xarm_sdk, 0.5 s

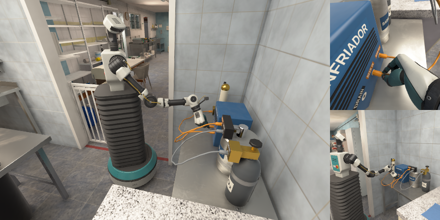R 599 -493 86, 64 -9 -76, -43 -86 -26, 0, tips 13 45 122, 16 56 127, 6 45 63, -10 43 56, -22 42 51. Base. Camera 101 -1275 711, 19 85 -49, 97 -23 -1
arm.set_servo_cartesian([599.4, -493.4, 86.3, -161.1, -36.6, -38.2])
arm.set_gripper_position(0)
arm.move_thumb(13.0, 44.9, 122.2)
arm.move_index(16.1, 55.8, 126.6)
arm.move_middle(6.2, 44.9, 62.8)
arm.move_ring(-10.4, 42.6, 56.0)
arm.move_little(-21.9, 41.8, 50.8)
base.move(0.0, 0.0, 0.0)

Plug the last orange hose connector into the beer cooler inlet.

arm.set_servo_cartesian([594.4, -490.9, 89.9, -161.0, -36.5, -38.1])
arm.set_gripper_position(480)
arm.move_thumb(16.0, -2.4, 123.5)
arm.move_index(14.9, 96.8, 124.0)
arm.move_middle(6.3, 43.3, 70.0)
arm.move_ring(-10.3, 40.2, 65.0)
arm.move_little(-21.2, 38.8, 58.5)
base.move(-0.4, 0.3, 0.0)
